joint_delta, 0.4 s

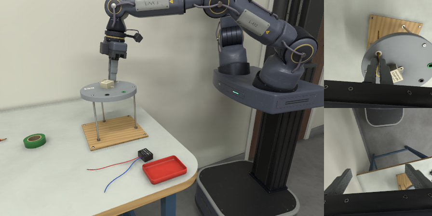R joints -63 12 -32 82 -11 98 30, 363 -105 1226, 0 0 -100, 0 100 0, 110. L joints -17 68 -1 32 -24 77 34, 695 68 980, 17 5 -98, -24 97 0, 7. Torso joints 523. Camera 742 838 1172, -26 -89 -38, -96 29 -1

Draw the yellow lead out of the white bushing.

L501502500496500501499493
